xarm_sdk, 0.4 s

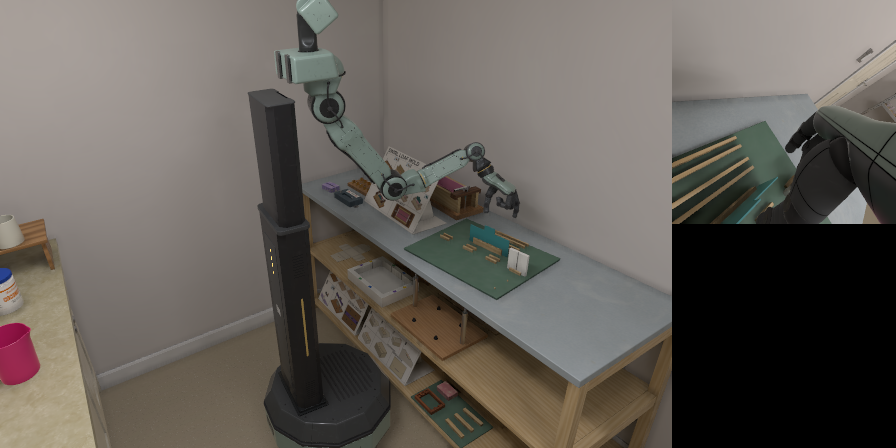R 702 -230 185, -7 -6 -100, 60 -80 1, 60, tips 19 2 149, 19 110 150, 8 53 89, -14 48 79. Base. Camera -575 -1562 1080, 35 81 -47, 91 -42 -5
arm.set_servo_cartesian([702.2, -229.5, 184.9, 179.5, 5.3, 36.5])
arm.set_gripper_position(443)
arm.move_thumb(18.8, 2.2, 148.8)
arm.move_index(19.0, 110.3, 149.8)
arm.move_middle(7.9, 52.6, 89.4)
arm.move_ring(-13.5, 48.4, 79.2)
base.move(0.0, 0.0, 0.0)

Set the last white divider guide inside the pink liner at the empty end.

arm.set_servo_cartesian([670.5, -343.4, 175.9, 179.4, -2.2, 19.8])
arm.set_gripper_position(446)
arm.move_thumb(18.9, 1.9, 148.8)
arm.move_index(19.0, 110.5, 149.8)
arm.move_middle(8.0, 52.4, 89.2)
arm.move_ring(-13.6, 48.8, 78.6)
base.move(-0.1, 0.0, 0.0)
